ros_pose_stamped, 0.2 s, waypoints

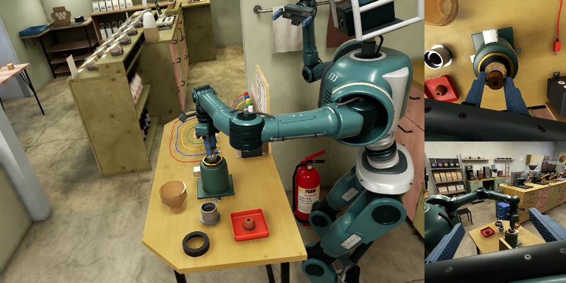R 306 -244 521, 19 98 -7, 96 -18 21, 110. L 515 182 177, 0 0 -100, 0 -100 0, 32. Base. Camera 87 1086 798, 36 -78 -51, -93 -35 -12
right_pose: {position: {x: 0.3057, y: -0.2438, z: 0.5208}, orientation: {x: -0.513, y: -0.521, z: -0.570, w: 0.375}}
right_gripper: {position: 0.1100}
left_pose: {position: {x: 0.5149, y: 0.1819, z: 0.1771}, orientation: {x: -1.000, y: 0.002, z: 0.002, w: 0.002}}
left_gripper: {position: 0.0318}
base: {forward: 0.0000, left: 0.0000, turn_left: 0.000}

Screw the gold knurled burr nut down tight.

right_pose: {position: {x: 0.3058, y: -0.2439, z: 0.5206}, orientation: {x: -0.513, y: -0.521, z: -0.570, w: 0.375}}
left_pose: {position: {x: 0.5153, y: 0.1817, z: 0.1766}, orientation: {x: -0.975, y: -0.223, z: -0.002, w: 0.002}}
left_gripper: {position: 0.0328}
base: {forward: -0.0004, left: -0.0003, turn_left: 0.000}
